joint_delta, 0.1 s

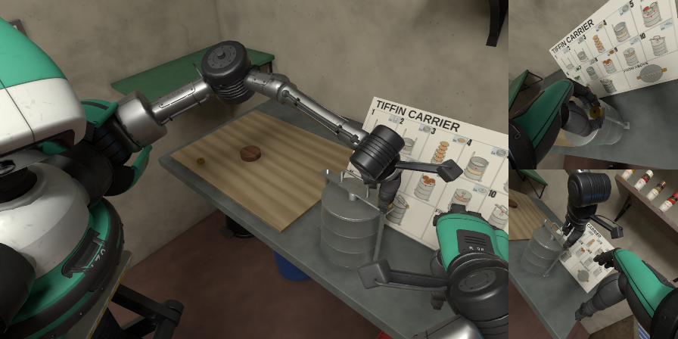R joints 83 7 -36 48 87 -75 -50, 651 38 278, 8 38 -92, 20 90 39, 96, tips 15 -12 123, 21 106 124, 4 106 125, -13 107 122, -28 104 102. L joints 120 27 -118 77 79 -97 117, 610 236 207, 1 4 -100, -29 -96 -4, 19, tips 16 -29 124, 24 -63 126, 6 -64 125, -10 -40 65, -21 -39 59. Torso joints 236. Base. Camera 483 -313 706, -19 78 -60, 98 16 -10

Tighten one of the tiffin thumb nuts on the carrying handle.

R502500500503499499503500t500500500i500500500r500500500 L538619497654421653297484t501479493i498512496m499508496r500500498l501500497 T498 B500500500
